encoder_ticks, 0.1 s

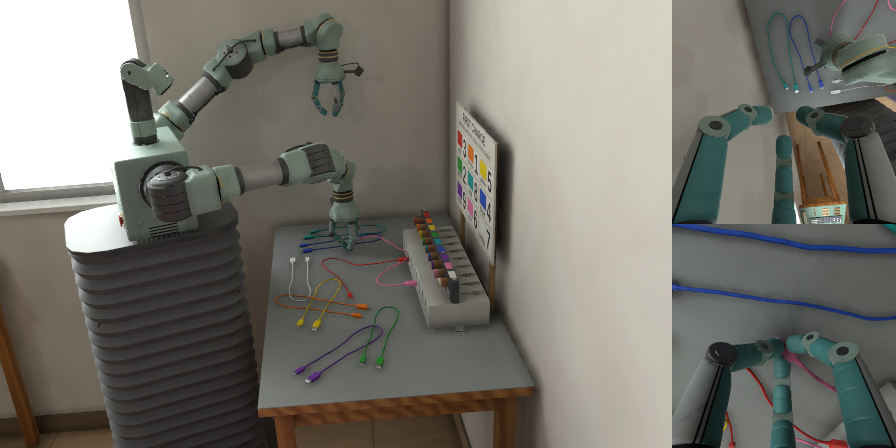R joints 93 -2 -120 63 127 -76 112, 567 31 22, 3 -1 -100, 87 -49 3, 7, tips 0 -9 142, 11 5 144, -12 5 144. L joints 129 11 -132 44 -83 122 -110, 601 178 406, 0 0 -100, 0 -100 0, 30, tips 0 23 147, 20 -11 147, -20 -11 147. Torso joints 325. Camera -118 -1737 902, 32 86 -39, 93 -37 -7
3104,2020,682,2763,3489,1181,3325,7,0,-9,142,11,5,144,-12,5,144,3518,2168,546,2547,1098,3435,800,30,0,23,147,20,-11,147,-20,-11,147,325

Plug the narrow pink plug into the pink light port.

3123,2026,687,2776,3502,1169,3333,0,0,-5,140,-7,-1,133,6,-1,133,3518,2169,547,2548,1098,3434,800,31,0,23,147,20,-12,147,-20,-12,147,325
